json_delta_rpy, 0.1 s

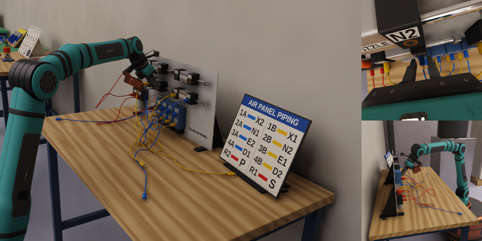R 733 521 216, 55 12 -82, 22 -98 0, 28. Base. Camera 192 -1059 617, 38 87 -32, 92 -38 5

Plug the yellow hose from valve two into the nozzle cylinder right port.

{"arm": {"position": {"x": -3.2, "y": -0.7, "z": 3.6}}}
